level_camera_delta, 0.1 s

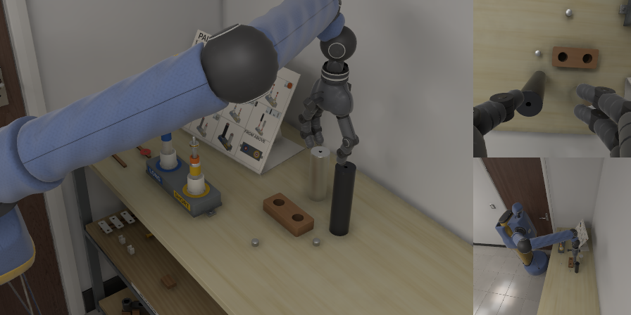R 209 870 1299, -2 100 0, -59 -1 81, 68, tips 0 -49 177, 15 41 178, -15 41 178. Base. Camera 1114, 0 57 82, 100 0 0

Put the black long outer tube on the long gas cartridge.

R538503488500500499497t500503500i500501500m500501500 B500500500
